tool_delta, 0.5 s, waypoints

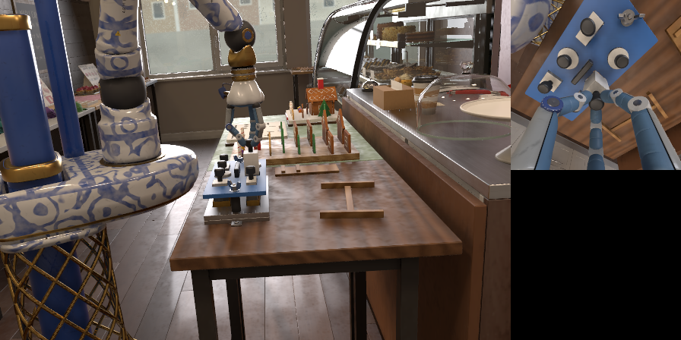R -34 251 1152, 1 100 0, 98 -1 18, 16, tips 0 -14 146, 14 8 146, -16 9 146. Base. Camera 411, -2 27 96, 100 7 0

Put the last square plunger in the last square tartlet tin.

R500500540500500500485t500513493i484490490m516491491 B500500500
